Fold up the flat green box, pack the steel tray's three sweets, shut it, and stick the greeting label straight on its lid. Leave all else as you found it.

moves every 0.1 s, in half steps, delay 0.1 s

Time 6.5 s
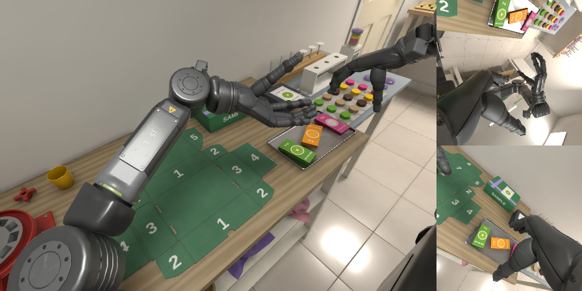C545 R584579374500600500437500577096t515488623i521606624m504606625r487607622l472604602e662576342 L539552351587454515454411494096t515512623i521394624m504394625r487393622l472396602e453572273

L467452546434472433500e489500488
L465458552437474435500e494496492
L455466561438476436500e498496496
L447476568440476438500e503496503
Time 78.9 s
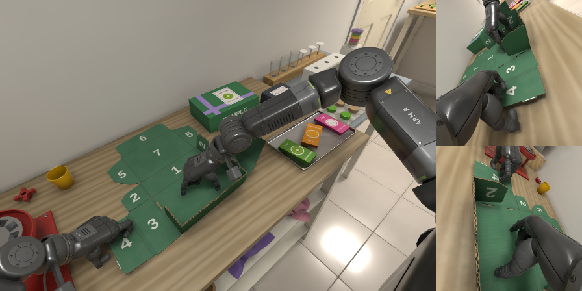C545 R482638348499600500401499487061t514494623i515597626m506544574r490540566l478539560e577560364 L433641308508599512443514419029t516484607i516423608m506456574r490460566l478461560e433595212

L518502520
L519502518t499500500
L514502514
hold
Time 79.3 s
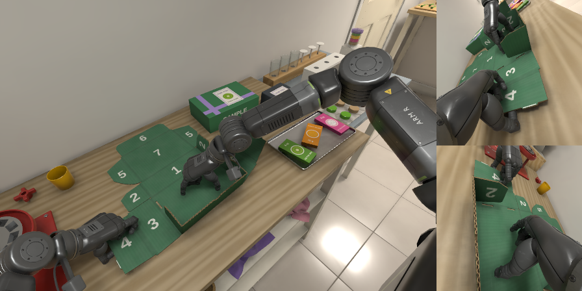C545 R482638348499600500401499487062t514494623i515597626m506544574r490540566l478539560e577560364 L435642311508599512443514419029t516484607i516423608m506456574r490460566l478461560e433594214

L503496505495500503500
L503488505489500507500
L505478509483500512500t501500500
L507474511477500515500
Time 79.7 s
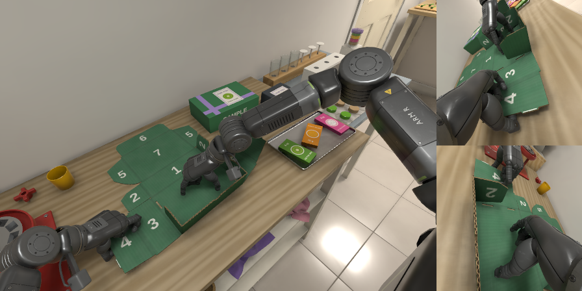C545 R482638348499600500401499487062t514494623i515597626m506544574r490540566l478539560e577560364 L437641312506600508442510419029t515484607i516423608m506456574r490460566l478461560e432593216

L513472516475500518500
L519472518473500520500
L525474523471500520500
L521476522475500518500t500500499
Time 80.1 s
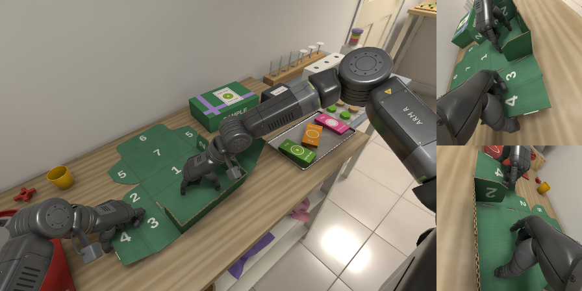C545 R482638348499600500401499487062t514494623i515597626m506544574r490540566l478539560e577560364 L438636314494599491442489419029t516484607i516423608m506456574r490460566l478461560e432587224

L499466502492500506500
L474462478512498492500t500499499e495490459
L455484460525498482500e494510420
L453518459531500479500
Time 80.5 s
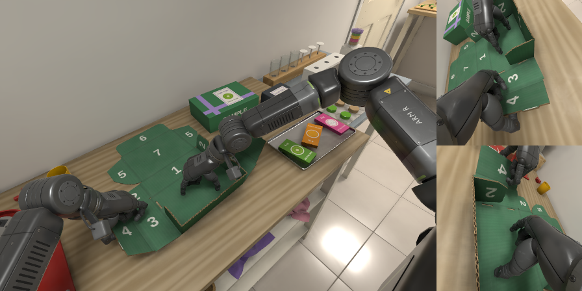C545 R482638348499600500401499487061t515494623i516597626m506544574r490540566l478539560e577559364 L438629314489598485443481420029t516483607i516423608m506456574r490460566l478461560e432583227

L467544470531502479500
L485548487528500479500
L496532499517500486500t500501500
L499512502507500495500
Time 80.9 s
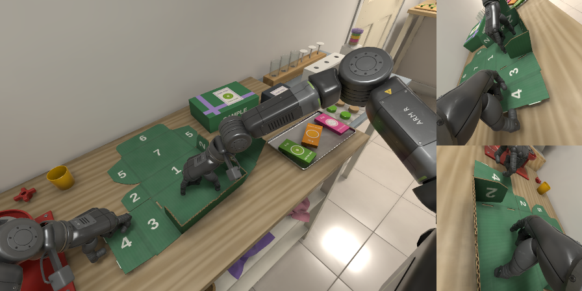C545 R482638348499600500401499488061t515494623i515597626m506544574r490540566l478539560e577560364 L432635308504600506442507419029t516483607i516423608m506456574r490460566l478461560e432590214

hold
hold
L500500503
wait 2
L501500506
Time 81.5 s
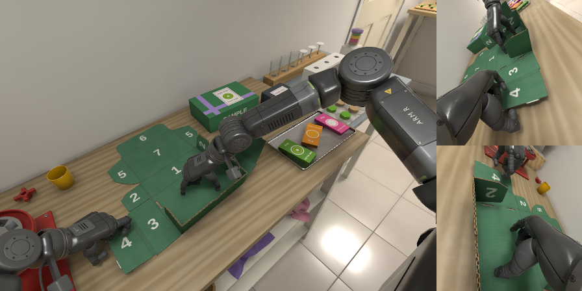C545 R482638348499600500401499488061t515494623i515597626m506544574r490540566l478539560e577559364 L432637308506599509443511419029t516484607i516423608m506456574r490460566l478461560e432591212

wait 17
Ri501491502
hold
hold
hold
hold
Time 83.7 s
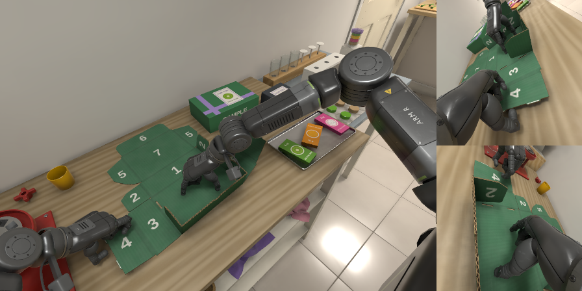C545 R482638348499600500401499488061t515494623i516597626m506544574r490540566l478539560e577559364 L432637309506599509443511419029t516484607i516423608m506456574r490460566l478461560e432591213

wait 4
Ri500491501
hold
L502508504501500498500
L506522508505500497500
L516530516
L527520524503500497500
L530492530
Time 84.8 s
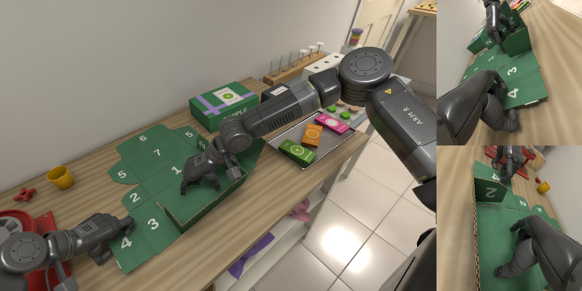C545 R482638348499600500401499488061t515494623i515597626m506544574r490540566l478539560e577559364 L433640309508599511443513419029t516484607i516423608m506456574r490460566l478461560e433594213

Ri500491502 L530456530
L527424527e495466519
L531410531e495458522
L541408539
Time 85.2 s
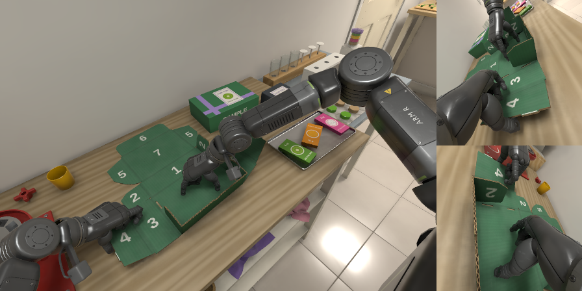C545 R482638348499600500401499488061t515494623i515596626m506544574r490540566l478539560e577559364 L440633315508599512443514419030t516484607i516423608m506456574r490460566l478461560e432591217

L552416550
L561428558t499499500
L572442567
Ri501492501 L575460572e510472573
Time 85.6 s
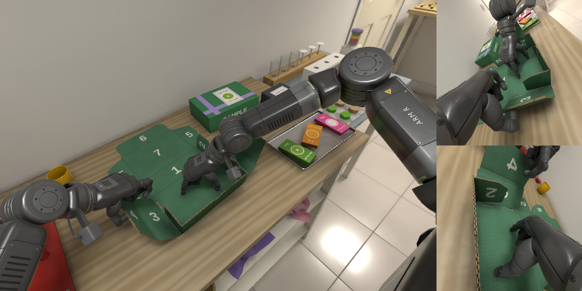C545 R482638348499600500401499488061t515494623i515596626m506544574r490540566l478539560e577559364 L450616324508599512443514419030t516484607i516423608m506456574r490460566l478461560e432584225

L578478575
Ri500493501 L566492565
L544500541t501500499
L507490516
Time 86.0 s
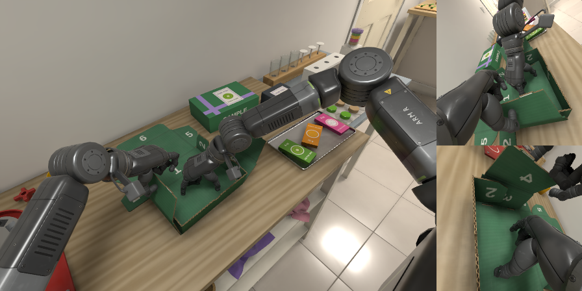C545 R482638348499600500401499488061t515494624i515597626m506544574r490540566l478539560e577560364 L463611337508599511443514419029t515483607i516423608m506456574r490460566l478461560e435580240

Ri500491501 L467464493
Ri500491502 L432452491500498500500
L412468506500494500500
Ri500490502 L406494526500490500500e507492516
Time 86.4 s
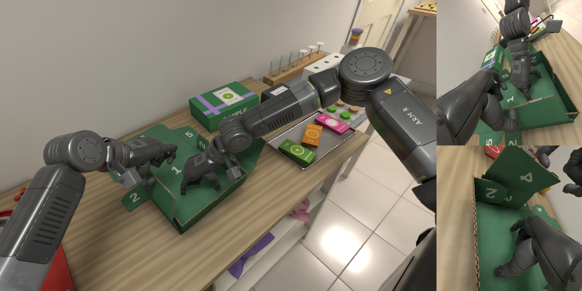C545 R482638348499600500401499488061t515494624i515597626m506544574r490540566l478539560e577560364 L460605339508599512443514419029t516483607i516423608m506456574r490460566l478461560e435578241

L406514539500488500500
Ri500491501 L413530537500490500500t500501500
Ri500492501 L423556525
L438576509500502503500
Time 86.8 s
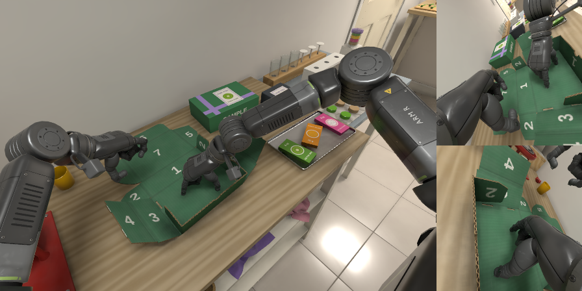C545 R482638348499600500401499488061t515494624i515597626m506544574r490540566l478539560e577559364 L444605344508599512449515415029t516483607i516423608m506456574r490460566l478461560e437578247

L458590494500506503500
L470598483500508500500e499544494
L474600481500510500500
L480582483500510500500
